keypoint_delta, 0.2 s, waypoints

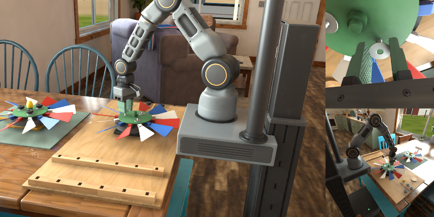R -142 484 1281, -1 100 1, -59 1 -81, 28. Base. Camera 1353, 1 35 94, 100 -4 0

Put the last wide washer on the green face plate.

R501505502495501494502500503 B500500500
